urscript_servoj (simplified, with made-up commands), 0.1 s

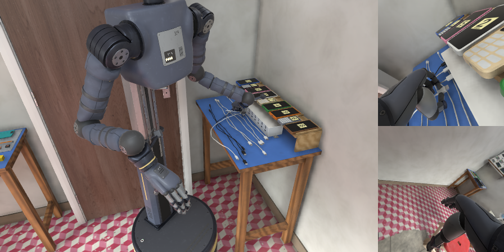R joints -28 13 17 131 29 -71 -14, 340 -300 209, 0 0 -100, 99 17 0, 96, tips 15 -12 123, 21 106 124, 4 106 125, -13 107 122, -28 104 102. L joints -25 18 20 85 -15 -92 131, 124 556 30, -7 17 -98, 79 -59 -16, 1, tips 18 -35 105, 19 -59 108, 6 -45 63, -10 -42 56, -22 -42 51. Torso joints 927. Base. Camera 752 -673 830, -55 64 -54, 78 62 -5
right: servoj([-0.4823, 0.2302, 0.2966, 2.2944, 0.4984, -1.2320, -0.2418])
right: rq_move(0)
right: set_thumb([0.015, -0.012, 0.123])
right: set_index([0.021, 0.106, 0.124])
right: set_middle([0.004, 0.106, 0.125])
right: set_ring([-0.013, 0.107, 0.122])
right: set_little([-0.028, 0.104, 0.102])
left: servoj([-0.4346, 0.3183, 0.3467, 1.4785, -0.2576, -1.5980, 2.2815])
left: rq_move(252)
left: set_thumb([0.018, -0.035, 0.105])
left: set_index([0.019, -0.059, 0.108])
left: set_middle([0.006, -0.045, 0.063])
left: set_ring([-0.010, -0.042, 0.056])
left: set_little([-0.022, -0.042, 0.051])
set_torso([0.927])
set_base([0.000, 0.000, 0.0000])

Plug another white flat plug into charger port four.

left: servoj([-0.4076, 0.3231, 0.3382, 1.4273, -0.2631, -1.5661, 2.2847])
left: rq_move(255)
left: set_thumb([0.019, -0.050, 0.097])
left: set_index([0.021, -0.043, 0.098])
left: set_ring([-0.011, -0.042, 0.056])
set_base([0.000, 0.000, -0.0004])
